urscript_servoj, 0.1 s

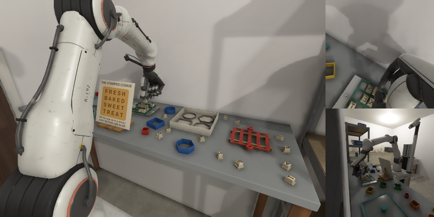R joints -17 27 81 -13 56 3, 697 235 865, -26 14 -96, 97 3 -26, 1, tips 25 50 155, 26 81 157, 9 64 89, -14 61 79, -31 60 72. Torso joints 355. Base. Camera -25 -268 1189, 81 44 -39, 47 -88 -2
servoj([-0.2919, 0.4784, 1.4169, -0.2348, 0.9808, 0.0478])
rq_move(252)
set_thumb([0.025, 0.050, 0.155])
set_index([0.026, 0.081, 0.157])
set_middle([0.009, 0.064, 0.089])
set_ring([-0.014, 0.061, 0.079])
set_little([-0.031, 0.060, 0.072])
set_torso([0.355])
set_base([0.000, 0.000, 0.0000])

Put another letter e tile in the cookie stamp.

servoj([-0.2862, 0.4791, 1.4275, -0.2135, 0.9630, 0.0313])
rq_move(255)
set_thumb([0.025, 0.058, 0.152])
set_index([0.027, 0.074, 0.153])
set_middle([0.009, 0.063, 0.089])
